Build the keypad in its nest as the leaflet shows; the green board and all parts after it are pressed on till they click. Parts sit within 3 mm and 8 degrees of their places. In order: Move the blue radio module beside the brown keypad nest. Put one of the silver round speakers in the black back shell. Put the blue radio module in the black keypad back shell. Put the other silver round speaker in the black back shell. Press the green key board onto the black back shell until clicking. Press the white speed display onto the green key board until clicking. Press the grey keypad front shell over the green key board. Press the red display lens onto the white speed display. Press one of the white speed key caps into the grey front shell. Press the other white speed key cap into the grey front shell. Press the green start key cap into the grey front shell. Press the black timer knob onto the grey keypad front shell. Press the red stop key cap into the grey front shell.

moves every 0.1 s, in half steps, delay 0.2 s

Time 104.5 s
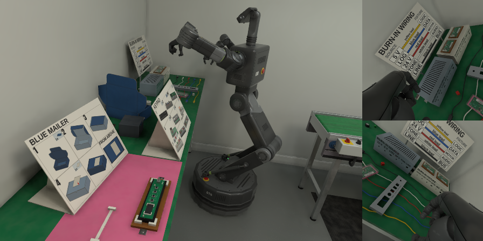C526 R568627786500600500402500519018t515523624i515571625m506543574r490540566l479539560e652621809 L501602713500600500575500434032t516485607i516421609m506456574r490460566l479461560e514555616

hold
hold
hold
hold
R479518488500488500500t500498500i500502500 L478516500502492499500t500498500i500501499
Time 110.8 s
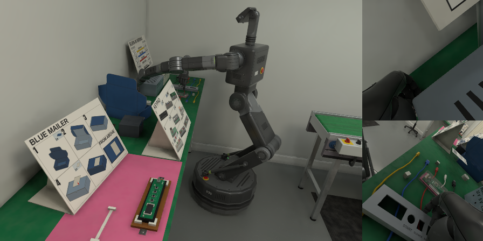C526 R524676766500600501483501401034t515512624i515579625m506544569r491540561l480539555e601629787 L427683714504599511596500472008t517470606i518438607m506456572r490460564l479461558e503603653

R504456502t501518498i502482498m500500497r500500497l500501498 L504454502t501490496i502511495m500500497r500500497
R504470502t501517498i501483498m500500497r499501498l500501498 L504468502t501494498i502508497m500500497r500500497l500500498
Rt501516498i501484498 Lt500496498i501507497m500500497r500500497l500500498
Rm500501498r500501499l500501499 L503496500m500500497l500500498
Rr500501499l500501499 Lt500496498m500500497r500499498l500499498
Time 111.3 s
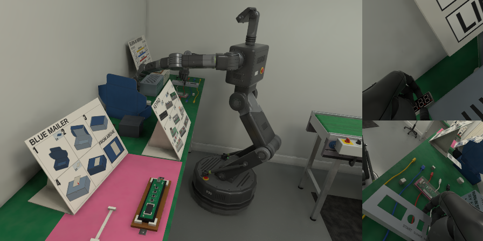C526 R524667767500600501483501401034t515512624i515580625m506544565r490540558l479540552e601627788 L427674714504599511596500472008t518470606i518438608m506456568r490460560l479461554e502598651

Rt501515498i502485498 Lm500500497
R508490501498506501500t501522497i502478496r500501499 L505486497e500486497
R519480506498518501500t502524496i503476495r500502499 L508466490m500499498r499499499l500499499
R530468515500530500500t502525496i503475495 L510442483
R540460519500536500500e557504540 L515428483
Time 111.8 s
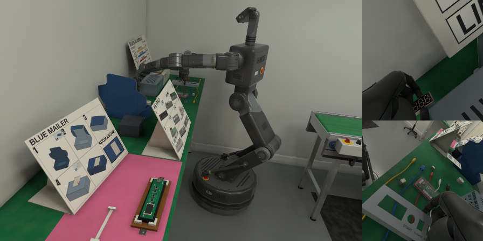C526 R525666767500600501481501402034t515513624i515580625m506545563r490542557l478541551e603628790 L427673714504599511596500472008t518470606i518438608m506456563r491459558l479460552e502595649

R540456519500540500500 L520424484r500499499l500499500
R539458517500542500500 L525426483500502500500
R537460515500542500500l500501500 L532426483500504500500
R536464514499540498500 L540426487500504500500t500495498r500499499
R536462516500540500500 L548424491500506500500t500494497i502509496
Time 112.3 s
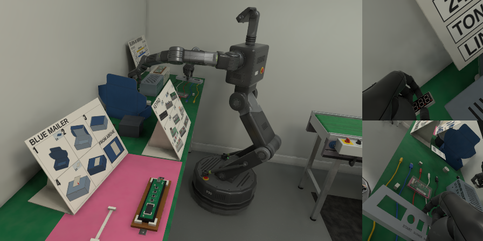C526 R533657771500600501450501414034t515513624i516579625m506545563r490543556l478541551e618629799 L431656709503599511596500471008t518470606i518438608m506455562r490458556l478458551e502583638

R537460518500540500500 L555428496500508500500t500493496i502510495
R540458519500540500500 L559428498499508498500t500491496i502511495
R539460517497540499500 L562428501499508498500t501490495i502512493
R540462519500542500500 L562426501499510498500t501489495i502514493
R539464517500540500500 L560428502502510499500e518468466
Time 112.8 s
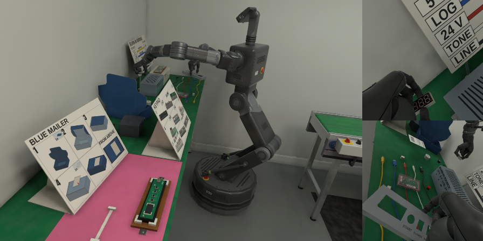C526 R543646775501600500421501439034t515513624i516579625m506545563r490543556l478542551e631628804 L445637707504599511594500465008t517469606i518438608m506455562r490457556l478458551e505574626

R537460515500540500500 L559430501502510499500
R536460516499540498500 L559436501499508498500i503513493
R533458516500540500500 L564442502499510498500
R533462516500540500500 L569446501500510500500
R535462515500540500500 L574452502500510500500
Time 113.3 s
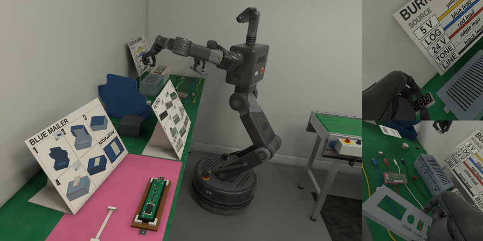C526 R551638779501600500406501467034t515513624i516579625m506545563r490543556l478542551e641625808 L458622707505599511591500458008t517469606i518438608m506455562r490457556l478458551e509568618

R536460516502542499500 L578454504499510498500
R534460518502542499500 L584456505499510498500
R533460519500540500500 L587462503499510498500
R533462519499540498500t503525496i501476495 L588468504500510500500e513484484
R533460516500540500500 L589468506500510500500e514478488
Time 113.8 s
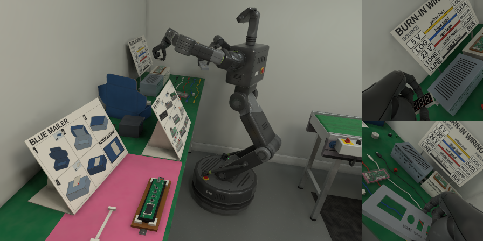C526 R559629783501600500400501502034t515513624i516579625m506545563r490543556l478542551e646620811 L477611708505599510587500451008t517469606i519438608m506455562r490457556l478458551e512565612

R534460513500540500500 L588470507499510498500
R534462510500540500500 L585472507499510498500
R530466511501536497500e502460513 L573474507500510500500
R523474508500530497500e511452516 L561480507500508500500
R516482506500520500500e512460511 L539486504499506498500
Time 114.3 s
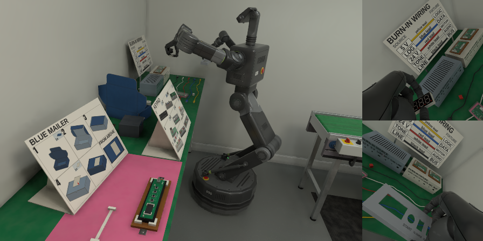C526 R568619787500600499407501537034t517513624i514579625m506545563r490543556l478542551e647613813 L498603709506599510583500444008t517469606i519438608m506455562r490457556l478458551e515560610

R508490501500510500500 L521494502
hold
Rt500525495
hold
hold
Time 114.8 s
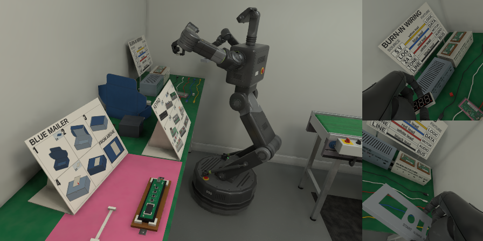C526 R570617788501600499412501548034t517513624i514579625m506545563r490543556l478542551e648608814 L505601709507599509581500441008t517469606i519438608m506455562r490457556l478458551e515559611

hold
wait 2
Lt502489495
hold
Rt500525496i504475495
hold
